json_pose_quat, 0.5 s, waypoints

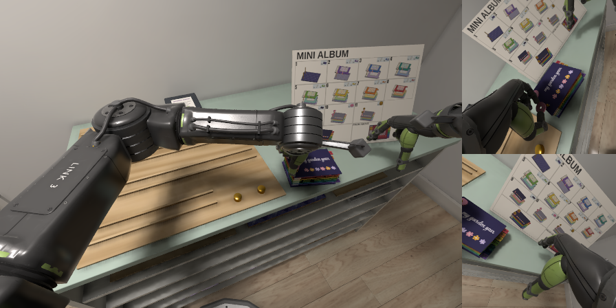R 521 -366 897, 0 0 -100, 98 19 0, 96, tips 15 -11 123, 24 104 125, 7 106 126, -10 40 66, -21 39 59. L 468 -122 868, -1 0 -100, -97 24 1, 9, tips 17 -30 107, 18 -63 108, 6 -44 68, -10 -41 60, -21 -41 55. Base. Head 6 46. Camera 102 5 1276, 69 7 -72, 10 -100 0
{"right": {"position": [0.521, -0.366, 0.897], "rotation": [0.002, 0.637, 0.771, -0.001], "gripper": 0.096, "thumb": [0.015, -0.011, 0.123], "index": [0.024, 0.104, 0.125], "middle": [0.007, 0.106, 0.126], "ring": [-0.010, 0.040, 0.066], "little": [-0.021, 0.039, 0.059]}, "left": {"position": [0.468, -0.122, 0.868], "rotation": [0.005, 0.618, -0.786, -0.002], "gripper": 0.009, "thumb": [0.017, -0.030, 0.107], "index": [0.018, -0.063, 0.108], "middle": [0.006, -0.044, 0.068], "ring": [-0.010, -0.041, 0.060], "little": [-0.021, -0.041, 0.055]}, "base": [0.000, 0.000, 0.000], "head": [0.100, 0.799]}

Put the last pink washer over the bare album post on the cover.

{"right": {"index": [0.024, 0.105, 0.125], "middle": [0.007, 0.105, 0.126], "little": [-0.022, 0.039, 0.060]}, "left": {"position": [0.470, -0.134, 0.861], "rotation": [0.018, 0.618, -0.786, 0.010], "gripper": 0.006, "thumb": [0.017, -0.031, 0.105], "index": [0.018, -0.061, 0.107], "little": [-0.021, -0.040, 0.055]}}
